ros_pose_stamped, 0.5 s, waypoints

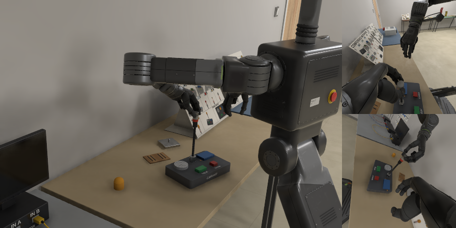R 320 -99 223, 0 0 -100, 39 92 0, 40, tips 15 19 124, 24 74 125, 6 74 126, -10 40 66, -21 39 59. L 353 105 249, -49 -23 -84, -44 90 0, 14, tips 16 -33 124, 24 -61 125, 6 -62 125, -10 -41 64, -21 -40 58. Base. Camera -694 1148 799, 70 -62 -35, -65 -76 5
right_pose: {position: {x: 0.3201, y: -0.0992, z: 0.2229}, orientation: {x: 0.201, y: 0.979, z: -0.001, w: 0.001}}
right_gripper: {position: 0.0404}
right_thumb: {thumb_x: 0.0150, thumb_y: 0.0188, thumb_z: 0.1241}
right_index: {index_x: 0.0241, index_y: 0.0742, index_z: 0.1252}
right_middle: {middle_x: 0.0058, middle_y: 0.0740, middle_z: 0.1255}
right_ring: {ring_x: -0.0097, ring_y: 0.0404, ring_z: 0.0659}
right_little: {little_x: -0.0213, little_y: 0.0387, little_z: 0.0595}
left_pose: {position: {x: 0.3531, y: 0.1050, z: 0.2491}, orientation: {x: 0.216, y: -0.934, z: 0.061, w: 0.276}}
left_gripper: {position: 0.0138}
left_thumb: {thumb_x: 0.0161, thumb_y: -0.0326, thumb_z: 0.1237}
left_index: {index_x: 0.0236, index_y: -0.0610, index_z: 0.1253}
left_middle: {middle_x: 0.0058, middle_y: -0.0617, middle_z: 0.1247}
left_ring: {ring_x: -0.0101, ring_y: -0.0407, ring_z: 0.0637}
left_little: {little_x: -0.0212, little_y: -0.0396, little_z: 0.0578}
base: {forward: 0.0000, left: 0.0000, turn_left: 0.000}

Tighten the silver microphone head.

right_pose: {position: {x: 0.3203, y: -0.0994, z: 0.2228}, orientation: {x: 0.201, y: 0.979, z: -0.001, w: 0.001}}
right_gripper: {position: 0.0405}
right_thumb: {thumb_x: 0.0148, thumb_y: 0.0181, thumb_z: 0.1241}
right_index: {index_x: 0.0241, index_y: 0.0743, index_z: 0.1252}
right_middle: {middle_x: 0.0058, middle_y: 0.0741, middle_z: 0.1255}
right_ring: {ring_x: -0.0097, ring_y: 0.0404, ring_z: 0.0653}
right_little: {little_x: -0.0206, little_y: 0.0387, little_z: 0.0589}
left_pose: {position: {x: 0.3538, y: 0.1036, z: 0.2494}, orientation: {x: 0.052, y: -0.958, z: 0.014, w: 0.282}}
left_gripper: {position: 0.0002}
left_thumb: {thumb_x: 0.0183, thumb_y: -0.0626, thumb_z: 0.1102}
left_index: {index_x: 0.0205, index_y: -0.0435, index_z: 0.1186}
left_middle: {middle_x: 0.0052, middle_y: -0.0457, middle_z: 0.1175}
left_ring: {ring_x: -0.0101, ring_y: -0.0406, ring_z: 0.0594}
left_little: {little_x: -0.0205, little_y: -0.0396, little_z: 0.0542}
base: {forward: 0.0001, left: 0.0000, turn_left: 0.000}
